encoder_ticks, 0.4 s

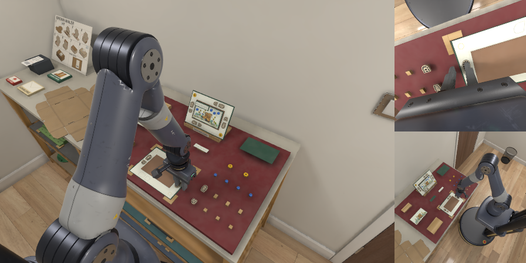R joints -8 45 110 1 25 -172, 408 51 38, 0 0 -100, 1 100 0, 24. Torso joints 546. Base. Camera 61 -285 764, 58 43 -69, 59 -81 -1
1956,2561,3298,2056,2335,90,24,546,0,0,2048

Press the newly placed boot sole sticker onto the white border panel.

1956,2556,3300,2055,2339,92,24,545,0,0,2048
